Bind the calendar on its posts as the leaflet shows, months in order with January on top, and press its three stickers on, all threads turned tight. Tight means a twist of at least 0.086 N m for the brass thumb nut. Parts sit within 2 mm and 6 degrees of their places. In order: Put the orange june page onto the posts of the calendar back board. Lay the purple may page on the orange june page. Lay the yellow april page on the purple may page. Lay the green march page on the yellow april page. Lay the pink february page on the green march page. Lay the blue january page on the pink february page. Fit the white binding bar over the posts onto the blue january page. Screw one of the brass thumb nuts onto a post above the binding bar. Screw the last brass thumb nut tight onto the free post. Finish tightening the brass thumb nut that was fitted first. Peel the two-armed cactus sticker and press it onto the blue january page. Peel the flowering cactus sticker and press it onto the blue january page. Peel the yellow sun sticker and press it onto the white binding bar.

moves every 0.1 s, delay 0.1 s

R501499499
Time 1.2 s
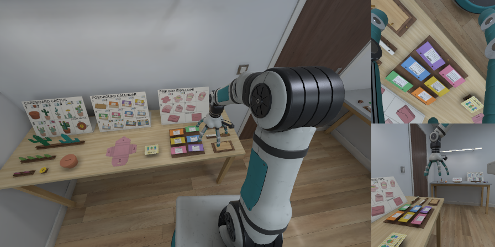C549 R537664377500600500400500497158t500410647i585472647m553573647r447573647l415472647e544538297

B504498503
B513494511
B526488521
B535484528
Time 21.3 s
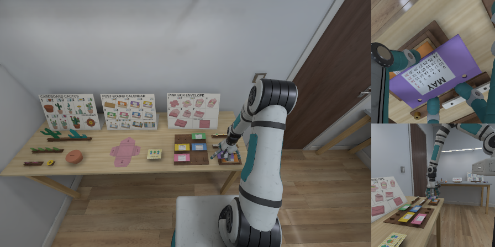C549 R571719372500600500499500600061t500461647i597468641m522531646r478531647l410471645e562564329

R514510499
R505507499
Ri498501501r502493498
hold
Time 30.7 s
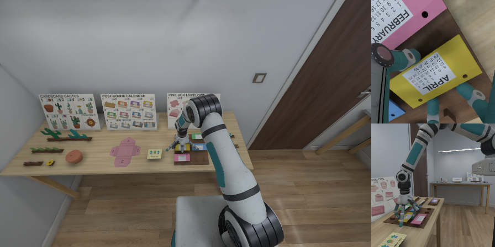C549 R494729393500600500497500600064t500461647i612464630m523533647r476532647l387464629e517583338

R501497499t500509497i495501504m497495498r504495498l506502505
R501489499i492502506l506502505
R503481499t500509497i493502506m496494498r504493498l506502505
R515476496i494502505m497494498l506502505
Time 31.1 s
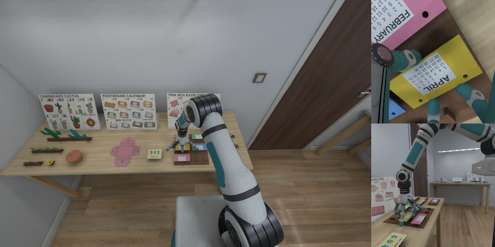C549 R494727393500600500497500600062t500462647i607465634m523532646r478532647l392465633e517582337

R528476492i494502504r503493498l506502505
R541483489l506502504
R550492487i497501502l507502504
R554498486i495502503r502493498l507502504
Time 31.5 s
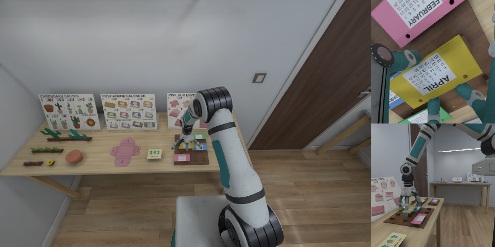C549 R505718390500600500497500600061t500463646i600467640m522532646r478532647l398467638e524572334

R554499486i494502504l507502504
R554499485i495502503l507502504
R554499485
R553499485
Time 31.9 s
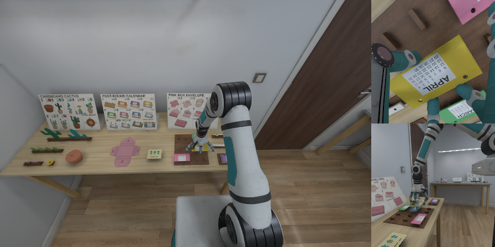C549 R527718385499600500497500600061t500462646i595469643m522532646r477532647l406470643e536567333

R553499486i498501501m498493499l503501501
R553499486500501499500
R554500486
R554499486
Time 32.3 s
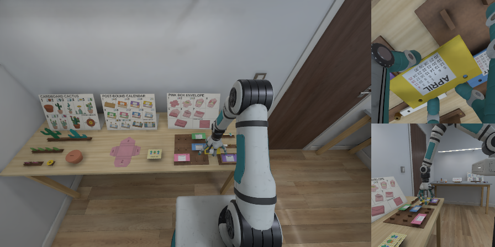C549 R550718379500600500497500600061t500462646i593470644m523532647r477532647l411471645e549565332

R552499486i498500501m498493498r502493498
R547501487
R539504489
R526508493
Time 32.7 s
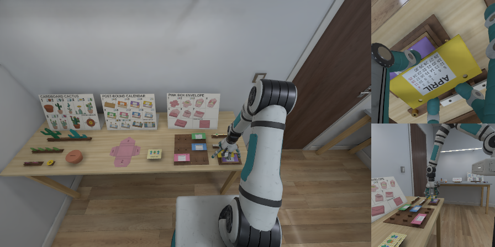C549 R572718374500600500498500600061t500462646i591470645m523532647r477532647l411471645e562564330

R513510496
R505507498
R501502499
hold
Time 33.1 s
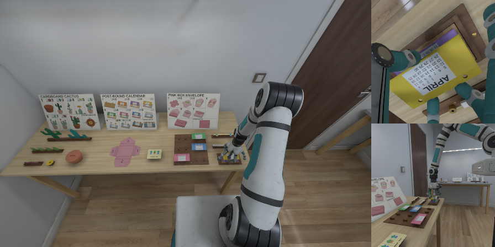C549 R579722372500600500498500600061t500462646i591470645m523532647r477532647l411471645e567567331

hold
hold
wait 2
R499499499
hold
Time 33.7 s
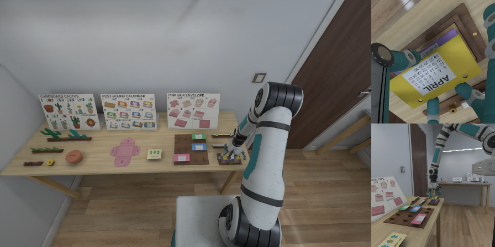C549 R579722372500600500498500600061t500462646i591470645m523532647r477532647l411471645e567567331

Rm499493498r501492498
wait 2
R501500499
R502501499
hold
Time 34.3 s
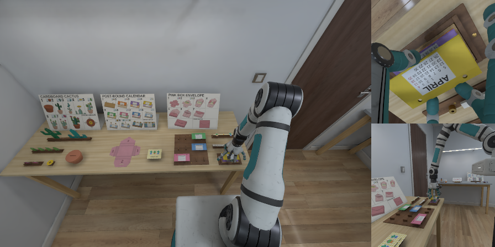C549 R579722372500600500498500600061t500462647i591470645m523531646r477531646l411471645e567567331

hold
R500501499
R500502499
R500502499
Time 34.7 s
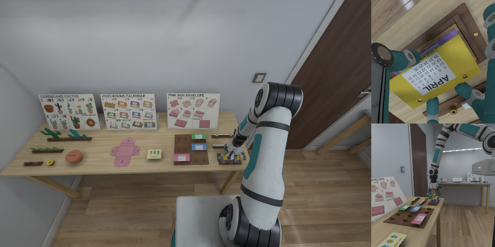C549 R579723372500600500498500600061t500462647i591470645m523531646r477531646l411471645e567567331

R500502500
hold
hold
hold
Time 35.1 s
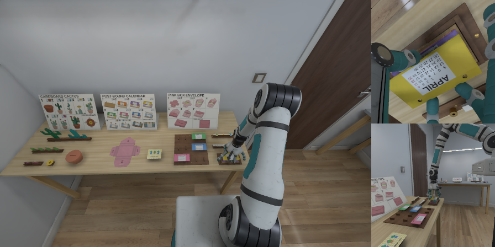C549 R579724372500600500498500600061t500462647i591470645m523531646r477531646l411471645e567568332

hold
R500500499
hold
R500501500
R500501500
R500501499
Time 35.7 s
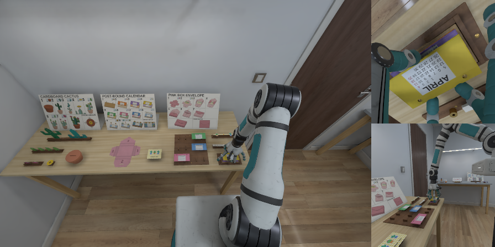C549 R579725372500600500498500600061t500462647i591470645m523531646r477531646l411471645e567569332

R500501499
R500501498
R500501498
R501501499
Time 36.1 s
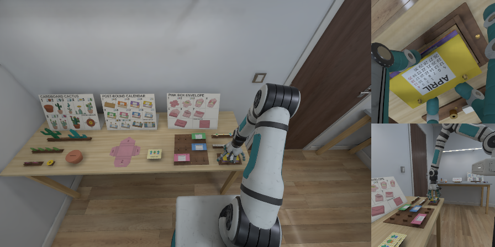C549 R579725372500600500498500600061t500462647i591470645m523531646r477531646l411471645e567569332

R501501499
R500502499
R500503499
R500504499
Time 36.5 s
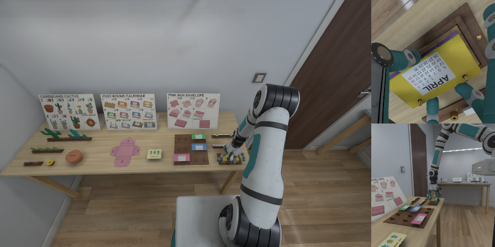C549 R579726372500600500498500600061t500462647i591470645m523531646r477531646l411471645e567570333

R500504499
R500503499
R500503499
hold
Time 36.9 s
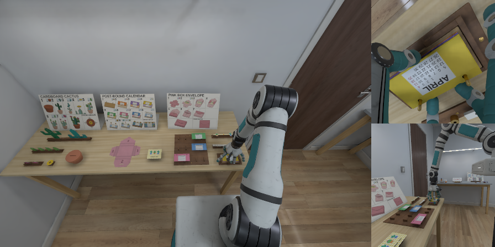C549 R579728372500600500498500600061t500462647i591470645m523531646r477531646l411471645e568571334

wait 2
Rt500504499m499496499r501497499
Rt500499500m500499500r500499500
Rm500501500r500501500
Rm501501500r499501500
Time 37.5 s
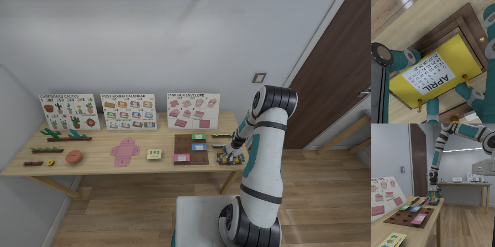C549 R579729372500600500498500600062t500460647i591470645m523531646r477531647l411471645e568572334

Rt500500499m501501500
Rt500499500m501501500r499501500
Rt500495500i501500499m504504500r497504500l498499499
Rt500493500i511496493m505506500r496505500l488496494
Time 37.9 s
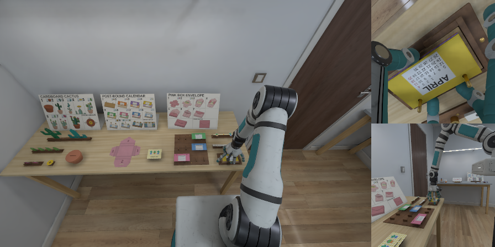C549 R579729372500600500498500600065t500459646i591470645m524533647r476533647l411471645e568572334

Rt500495500i516495490m503504500r497504500l484495491
Ri517495488
Ri512497491l488496491
Rl490497492
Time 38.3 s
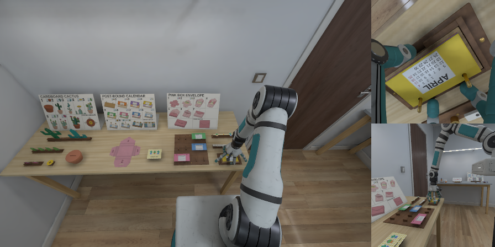C549 R579729372500600500498500600077t500454647i607465635m527537647r473537647l397467637e568572334

R500494500i503499498
R500485500i504498496
R495477504l498499498
R486474512i503499497
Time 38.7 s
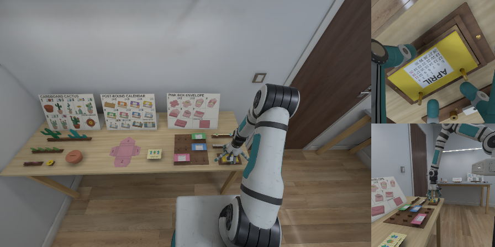C549 R579725372500600500498500600077t500454647i610464632m527537647r473537647l388464630e567570333

R476479521500499500500
R469488528
R465496531i501500499
R463499532
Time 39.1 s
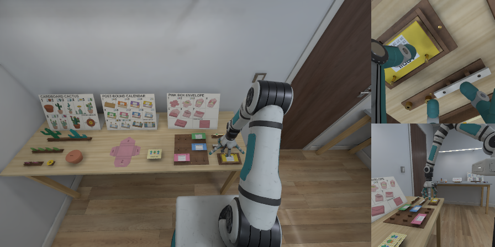C549 R568718382501600500497500600077t500454647i612464630m527537647r473537647l387463629e560566332

R463499532
R463499532
R464499533
R464499533
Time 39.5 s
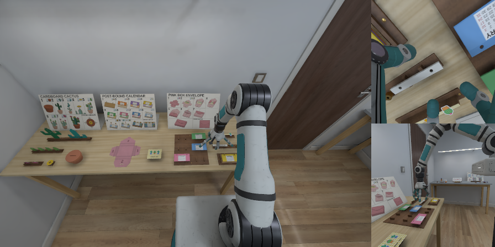C549 R552718396501600500497500600077t500454647i613464629m527537647r473537647l387463629e550571336

R464499532
R464499532501499501500
R466500530
R469501527
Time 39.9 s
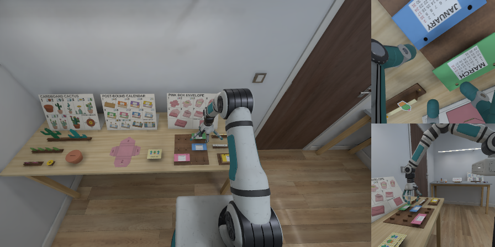C549 R536718410500600500496500600077t500454647i613464629m527537647r473537647l387463629e542579341

R476504521
R485508514
R493508507
hold
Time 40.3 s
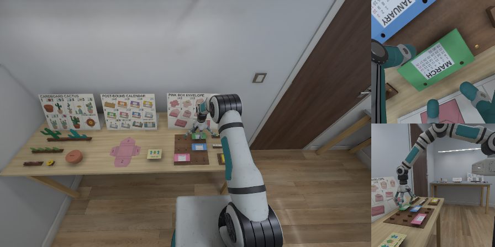C549 R527720419500600500496500600077t500454647i613464629m527537647r473537647l387463629e537587344

hold
R501499499500500500500
hold
R501499499
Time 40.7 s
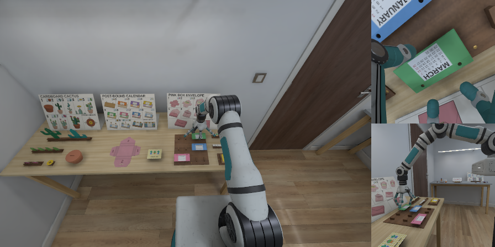C549 R526721419500600500496500600077t500454647i613464629m527537647r473537647l387463629e536588345

R501503499
R501511499
R501517499
R501518500
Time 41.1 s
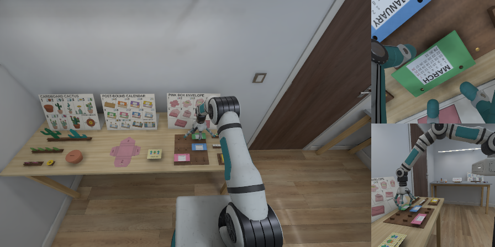C549 R526724419500600500496500600077t500454647i613464629m527537647r473537647l387463629e536590345

R500513500
hold
hold
hold
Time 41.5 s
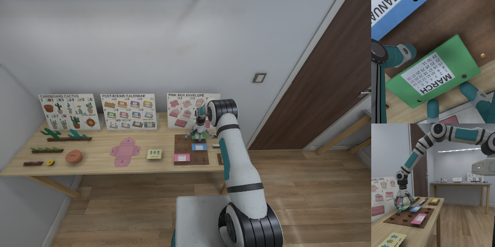C549 R526729419500600500496500600077t500454647i613464629m527537647r473537647l387463629e536595347

hold
hold
R502499499
hold
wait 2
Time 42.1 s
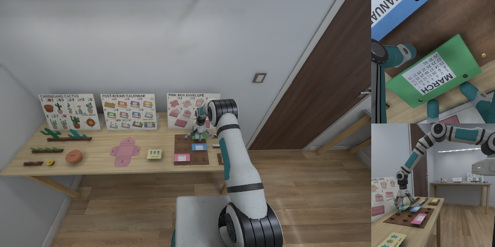C549 R527729419500600500496500600077t500454647i613464629m527537647r473537647l387463629e536595347

Rt500503500m498497500r502497500
Rt500505500m497496500r503496500
Rt500505500r503496500
Rt500505500m497496500r503496500
Rt500505500m497496500r503496500
Rt500504500m497496500r503496500
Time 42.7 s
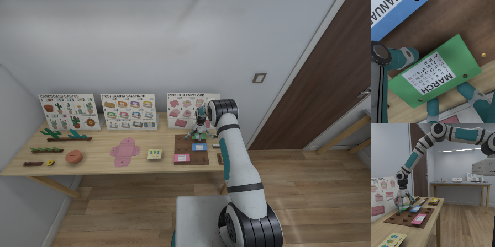C549 R527729419500600500496500600067t500459647i613464629m525534647r476533647l387463629e536595347

Rt500503499i499500501m499498499r502498499
Rt500506498i495501504m497496498r503496498l503501503
Rt500508497i494502505m497495498r503495498l507502506
Rt500508497i494502505m496494498r504494498l507503506
R501494498i494502505l507502506
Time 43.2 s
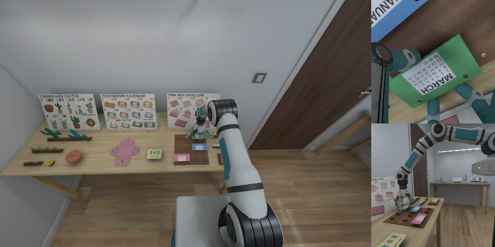C549 R527729419500600500496500600061t500461646i608465633m523532646r478532646l391465633e536595347

R501486498500499501500i494502505l506502505
R506478495i494502504r502494498l506502505
R514474488500500500500i494502504
R524478479i494502504
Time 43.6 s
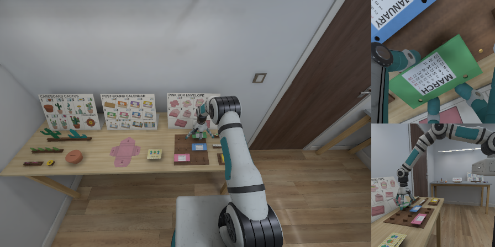C549 R528723417499600500495500600061t500462646i601467638m522531646r478531646l398467639e537590345

R533487470i493502504m498494499r502494499
R538495465t500508498i493502504
R540498464i493502504
R539499465500501500500i494502503
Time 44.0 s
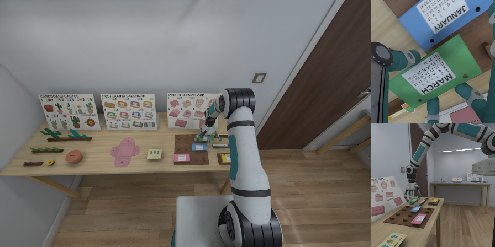C549 R542718405500600500496500600061t500461646i594469643m522531646r478531646l400468640e543578341

R539499465
R539499464
R539499464
R539499465500501499500
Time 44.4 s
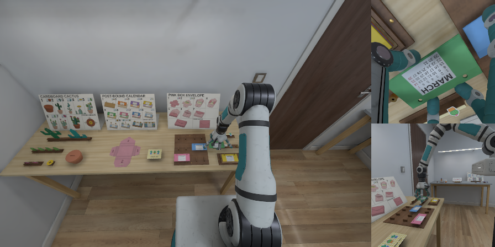C549 R558718390499600501497499600061t500461646i589471645m522531646r478531646l400468640e552570336

R539500465
R536501467
R531502471
R523505479
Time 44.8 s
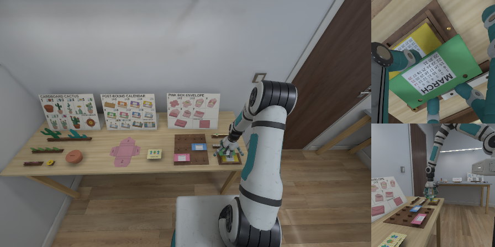C549 R574719376500600501497499600061t500461646i589471645m522531646r478531646l400468640e562565331

R513510487
R505510494
hold
R500500499m499494498r502493498
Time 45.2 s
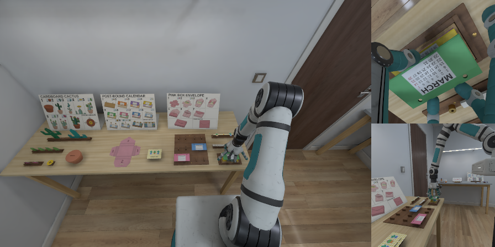C549 R579722372500600500497500600061t500461646i589471645m522531646r478531646l400468640e567567331

hold
hold
hold
hold
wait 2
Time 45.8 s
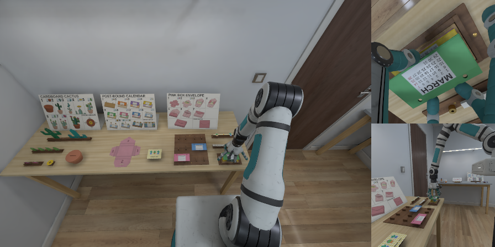C549 R579722372500600500497500600061t500461646i589471645m523531646r477531646l400468640e567567331

R500500500
R500501500500501500500
R500502499
R500502499
R500502499
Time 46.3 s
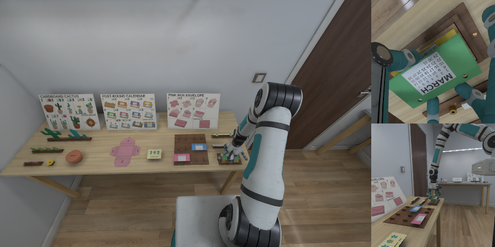C549 R579723372500600500498500600061t500461646i589471645m523531646r477531646l400468640e567567331

R500502499
hold
hold
Rr501493499
hold
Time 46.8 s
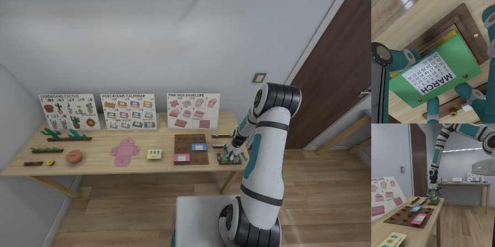C549 R579724372500600500498500600061t500461646i589471645m523531646r477531646l400468640e567568332

hold
R501500500
R501501500
hold
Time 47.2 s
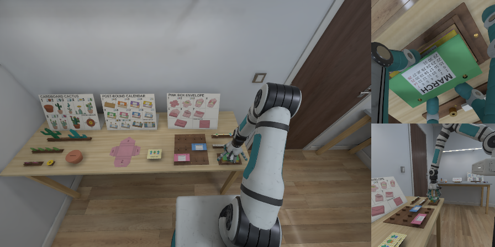C549 R579724372500600500498500600061t500461646i589471645m523531646r477531647l400468640e567568332

R500501499
R499501499
R499501499
R500501499
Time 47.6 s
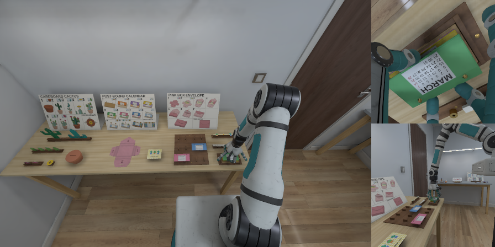C549 R579725372500600500498500600061t500461646i589471645m523531646r477531647l400468640e567569332

R501501498
R501501499
R501501499
R500502499
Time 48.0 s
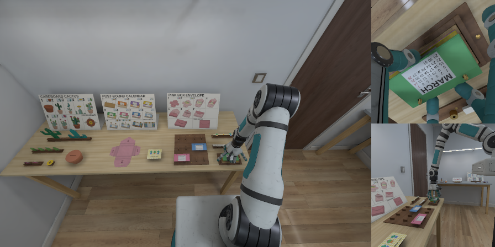C549 R579726372500600500498500600061t500461646i589471645m523531646r477531647l400468640e567569333

R500503499
R500503499
R500503499
R500503499
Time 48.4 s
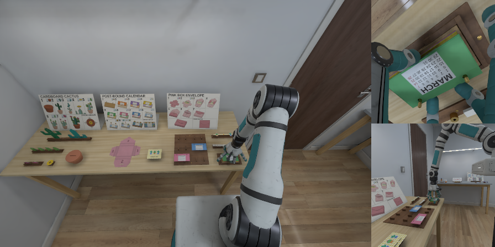C549 R579727372500600500498500600061t500461646i589471645m523531646r477531647l400468640e568571333

R500503499
Rm500494499r502493497
hold
hold
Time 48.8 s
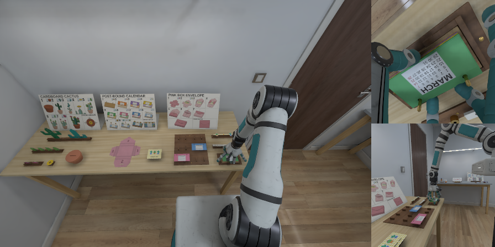C549 R579728372500600500498500600061t500461646i589471645m523531646r477530647l400468640e568572334

Rt500504499m499497500r501497500
Rt500501500m499500500r500500501
Rt500499500m500501500
Rr499500500
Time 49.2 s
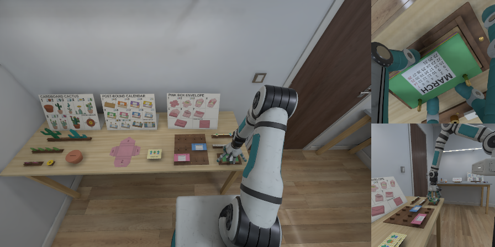C549 R579728372500600500498500600062t500461647i589471645m523531646r477531647l400468640e568572334

Rt500499500m501501500r499500500
Rt500499500m501501500r499501500
Rt500495500i502500499m503504500r496504500l499500499
Rt500494500i512496494m504505500r495507500l494498495
